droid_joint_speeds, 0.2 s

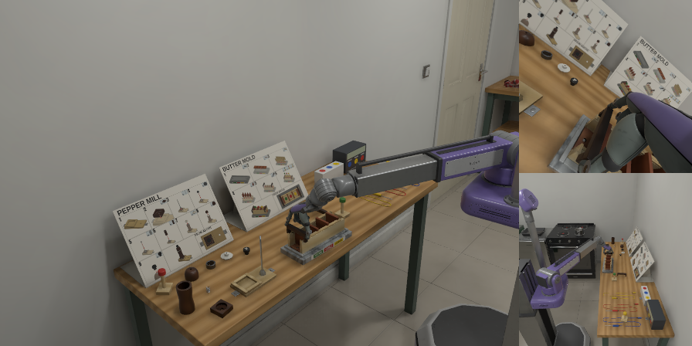R joints -60 88 302 -35 -73 74, 558 687 977, 2 3 -100, 99 -12 1, 59, tips 22 -5 122, 21 108 117, 6 30 89, -8 31 78, -18 32 71. Torso joints 699. Base. Camera -353 1833 1865, 63 -66 -40, -74 -67 -5

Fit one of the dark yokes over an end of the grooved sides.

[0.00, -0.03, -0.009, 0.00, 0.07, 0.05, 0.52, 0.000, 0.000, 0.000, 0.000, 0.000, 0.000, 0.000, 0.000, 0.000, 0.000, 0.000, 0.000, 0.000, 0.000, 0.000, 0.000, 0.000, 0.000, 0.00]
